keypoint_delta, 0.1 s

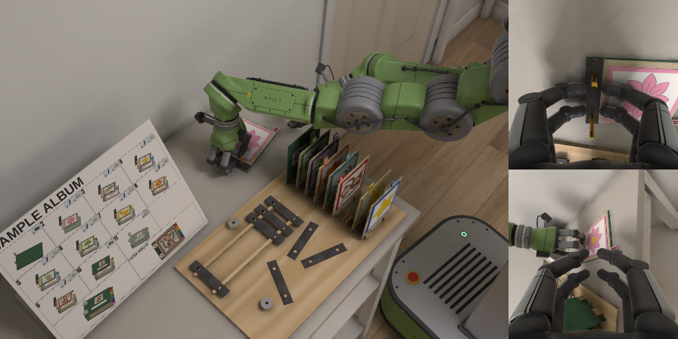R 82 1170 1032, -86 45 -22, 31 82 48, 10, tips 19 -13 147, 18 13 146, -18 13 147, -18 -14 147. L -76 1231 943, 1 100 0, 51 -1 86, 19, tips 18 18 130, 18 -17 131, -18 -17 130, -18 18 130. Base. Camera 1236, -1 80 59, 100 1 0

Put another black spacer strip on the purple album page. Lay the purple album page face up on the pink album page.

R513491499510509487499490482t500504499i500495498m500494498r500506498 L500481500502499504497499496t500501500i500497500m500499500r500502500 B500500500
